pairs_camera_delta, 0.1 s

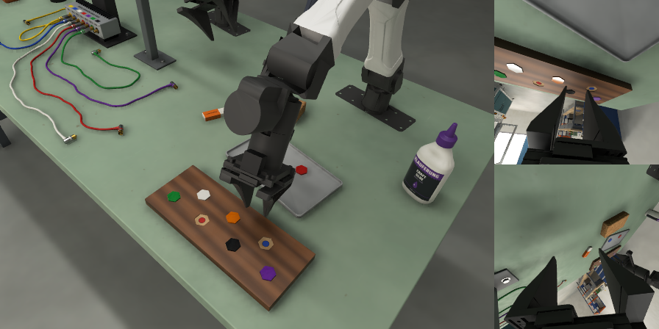R -64 -350 952, 19 98 12, 82 -9 -57, 75. L 19 71 617, -27 91 32, 86 38 -35, 34. Camera 545, 2 -69 -72

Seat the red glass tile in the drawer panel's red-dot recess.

R: position x=+0 y=+0 z=+0 | L: position x=+24 y=-22 z=+21 rotation rx=-0.8 ry=-4.8 rz=-4.2
